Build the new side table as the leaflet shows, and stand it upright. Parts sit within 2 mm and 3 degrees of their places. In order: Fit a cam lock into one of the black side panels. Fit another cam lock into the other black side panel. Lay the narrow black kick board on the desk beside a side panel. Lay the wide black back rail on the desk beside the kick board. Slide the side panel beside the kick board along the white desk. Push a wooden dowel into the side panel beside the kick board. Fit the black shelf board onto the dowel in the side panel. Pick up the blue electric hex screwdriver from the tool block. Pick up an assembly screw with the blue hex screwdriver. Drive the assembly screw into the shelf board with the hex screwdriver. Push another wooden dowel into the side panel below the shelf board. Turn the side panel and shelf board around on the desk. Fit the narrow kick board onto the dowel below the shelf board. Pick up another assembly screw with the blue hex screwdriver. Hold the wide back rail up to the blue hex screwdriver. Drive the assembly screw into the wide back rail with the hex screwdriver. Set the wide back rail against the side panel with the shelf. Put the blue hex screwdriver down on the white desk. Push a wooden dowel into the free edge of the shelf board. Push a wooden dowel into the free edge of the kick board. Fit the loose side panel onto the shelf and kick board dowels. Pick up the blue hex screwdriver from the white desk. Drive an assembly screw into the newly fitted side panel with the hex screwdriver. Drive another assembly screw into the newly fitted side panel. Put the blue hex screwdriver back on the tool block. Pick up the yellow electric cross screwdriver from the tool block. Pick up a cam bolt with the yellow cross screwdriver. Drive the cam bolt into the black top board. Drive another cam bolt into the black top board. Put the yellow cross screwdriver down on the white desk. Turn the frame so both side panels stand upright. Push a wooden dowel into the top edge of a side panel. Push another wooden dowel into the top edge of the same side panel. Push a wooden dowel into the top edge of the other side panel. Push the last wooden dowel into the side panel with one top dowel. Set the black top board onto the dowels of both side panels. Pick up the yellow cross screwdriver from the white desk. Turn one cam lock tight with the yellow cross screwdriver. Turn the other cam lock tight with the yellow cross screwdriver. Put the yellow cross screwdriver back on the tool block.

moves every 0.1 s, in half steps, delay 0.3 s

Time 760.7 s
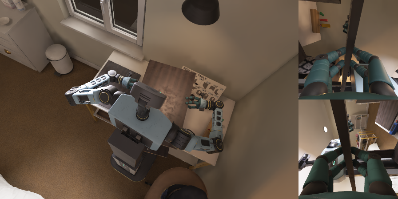C566 R592810379401500514499600494007t519487631i519511630m481515631r481492629e622795299 L510810402592499461502400505007t519513631i519490629m481486631r481509630e404794373

hold
R499500498493500501500 L499502496496500501500
R499506498493498501500 L498510494494498502500t500464476m500550443r499455458
R498512501491498502500 L496516493493498501500
R497516503490496503500 L495518494491498502500
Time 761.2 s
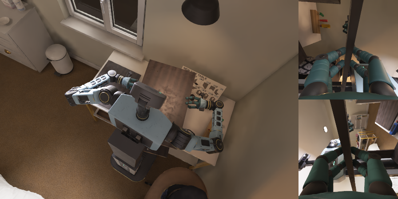C566 R592810379401500514499600495008t519487631i519511630m481515631r481492629e622795299 L510810402592499461501400504007t519513631i519490629m481486631r481509630e404794372

R497518503490496503500t500535477i500454452r500544458 L495518494491498502500
R497518503488496502500 L495518494491498502500
R498516504 L495520494491498502500
R498516504490498501500 L495518494491498502500
R497512503491498502500 L496514493
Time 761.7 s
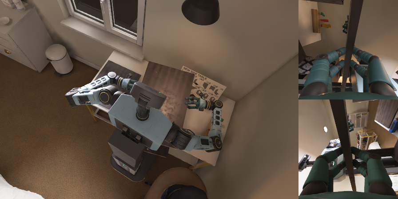C566 R592814379401499512498600490007t518487631i519511630m481515631r481492629e622797302 L510814402593499462502400508007t518513631i519490629m481486631r481509630e404795371

L496506493494498502500
hold
hold
Rt500536476m500448443
hold
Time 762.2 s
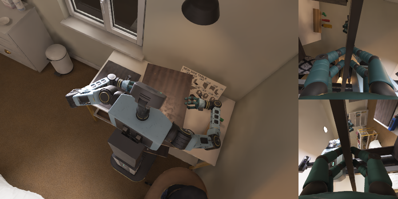C566 R592818381401499511498599487008t518487631i519511630m481515631r481492629e620798305 L509818401593498464502401512007t518513631i519490629m481486631r481509630e405796370

hold
hold
R496494495 Li499545455m500550442r499456459
L497496497
hold
Rm500448442r500544459
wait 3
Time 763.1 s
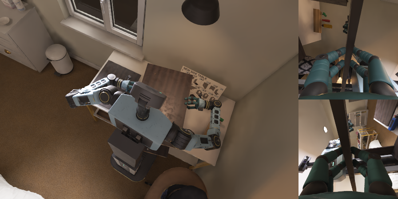C566 R592817380401499511498599486007t518487631i519511630m481515631r481492629e620798305 L509818401593498464503401512007t518513631i519490629m481486631r481509630e405796370

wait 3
Rt501536476r500543460
R497496497 Li499545456m500550441r499456459
R497500497 L500500497
R497504497 L500502497
R496506498 L499506498
R496506498 L497504497
L497502497
hold
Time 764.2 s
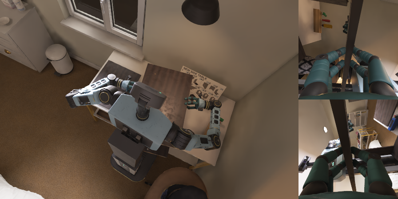C566 R592818380401499511498599487007t519487631i519511630m481515631r481492629e620798305 L509818401593498464503401512007t518513631i519490629m481486631r481509630e405796370

R497498497 L499500496
R497500497i500454453m500448441r500543462 L499500496
R497502497 L499502496t501464475i499545457r499456460
L499502496
R496502495 L499502496
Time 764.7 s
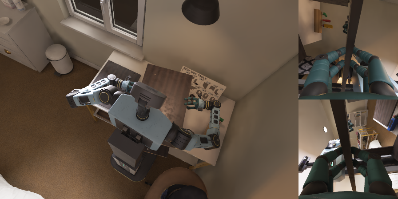C566 R592819381401499511498599487007t519487631i519511630m481515631r481492629e620799305 L509820401593498464503401512007t518513631i519490629m481486631r481509630e405797370

L499502496
R496502495 L499502496
R497502497
R497502497 L499502496
R496502498 L497502497t500464475i499545457m500549440r499456460
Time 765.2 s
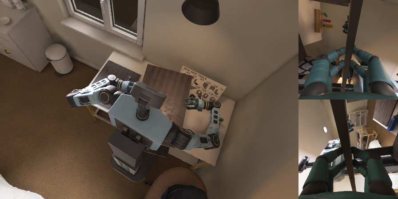C566 R592821381401499511498599487007t519487631i519511630m481515631r481492629e620799306 L509821401593498464503401512007t519513631i519490629m481486631r481509630e406797370

L497502497
R496502498 L497502497
hold
hold
Rt500536475m500449440r500543463
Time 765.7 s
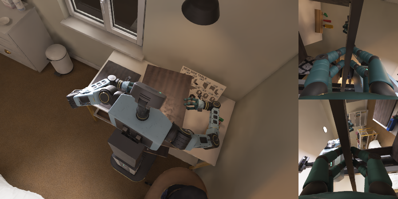C566 R592822381401499511498599487008t519487631i519510630m481515631r481492629e619800306 L509822401593498464503401511007t519513631i519490629m481486631r481509630e406798370

R496498498
Li499545458r499456461
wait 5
Ri500455455
R496500498 L497498497
R496504498 L497502497
R496506498 L497506497i499545459r499456461
R496510498 L497510497
R496512498 L499512498
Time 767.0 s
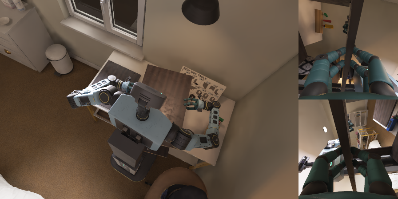C566 R592822381401499511498599487008t518486631i519510629m481515631r481491630e619800307 L509823401593498464502401511007t519513631i519490629m481486631r481509630e406798370

R496516498 L499514498
R496518498 L499516498t501463474i499543461r499455460
R496520498t501538474i500456456m500450439r500545461 L499518498
R496522498 L499522498t500460471i500544455m500548453r500452450
R497524500t500540471i500456455m500450451r500547451 L499524498
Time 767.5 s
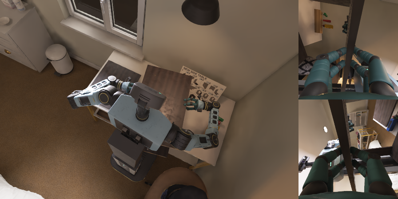C566 R592823380401498511497599487008t518486631i519509629m481514631r481490630e619800307 L509824401593497464501401512007t519515631i519492629m481487630r481511631e407799370

R500496503496500501500 L501496502500500500500
R498496501496500498500 L498494501500500503500
hold
hold
R497498497496500498500
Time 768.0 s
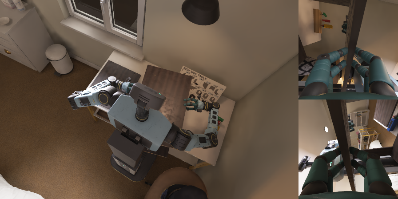C566 R592824380401497511496599487007t518484631i519508629m481513631r481489630e618801309 L509824401593496465500401512007t519517631i519494628m481489630r481513631e408800370

L499498498
Ri500456454m500450449r500547453 L497498497500500503500t500460472m500547452r500452452
R497498497497500497500 L497498497498502504500
hold
hold
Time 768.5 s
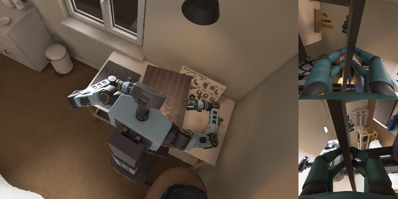C566 R592824381401498511497599486007t518485631i519508629m481514631r481490630e618801308 L509824401593497464501401512007t518516630i519493629m481488630r481512630e407800370

R497498497497500500500
R497502497502500499500t501537475i500458459m500451455r500544459 L497502497t501463476i500541461m500546458r500454459
R497498497t500519492i500477486m500472485r500525486 L497500497t500481492i500523486m500526486r500475486
R497496497t500499500i500501500m500501500r500499500 L497496497t500501500i500499500m500499500r500501500
R497494497t500497500i500502500m500503500r500498500 L496496498t500502500i500498500m500498500r500502500
R500496497t500495500i500503500m500504500r500496500 L493496498t500504500i500496500m500496500r500504500
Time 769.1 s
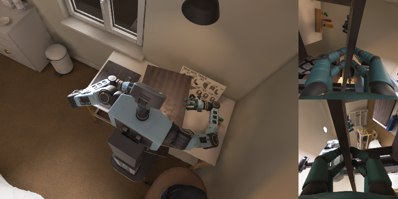C566 R592824381401499510497599487007t518485631i519509629m481514631r481490630e619801307 L509824401593498464502401512007t518516630i519493629m481488630r481512630e407799370

R510496497t500487500i500515500m500512499r500485500 L486496502t500512500i500484501m500487499r500515500
R522498495t500490500i500518500m500513498r500485500 L474498506t500512500i500481501m500485499
R536498493i500514501m500509499r500488501 L463500512t500506500i500486501m500489500
R546500493i500506501m500503500 L456500516m500496500r500504500
R547500494i500501501 L456500516i500498500e499498483
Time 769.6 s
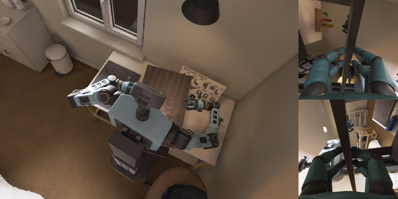C566 R592823380401499510498599487022t518478631i519516630m481520632r481484630e619800307 L508823401593498464503401513021t518522631i519485630m481481631r481518631e406798370

R542500494 L460500515e502506480
R529500494 L471500509
hold
R505498496
hold
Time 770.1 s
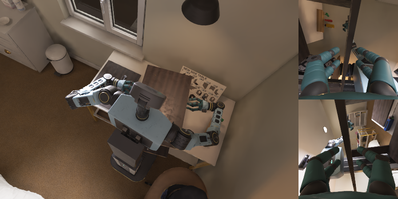C566 R601823380401499511498599487040t518472631i519529631m481529631r481472631e619799311 L500823405593498464503401513040t518529631i519472631m481471631r481528631e405797368

hold
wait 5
L497506497506506498500t500507500i500492500m500493500r500508500
L497514497512512495500t500512500i500488500m500489500r500512500
L496524498520520493500r500511500
L496530498526526491500
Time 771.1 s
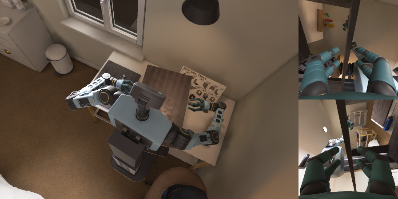C566 R603823379401499510498599487040t518472631i519528631m481529631r481472631e619798312 L498823405593498464503401513041t518529631i519472631m481471631r481528631e406797367

L496536498531530490500m500497500
L495538497532534489500
L495538497532534489500
L495538497532534489500
L495538497532534489500
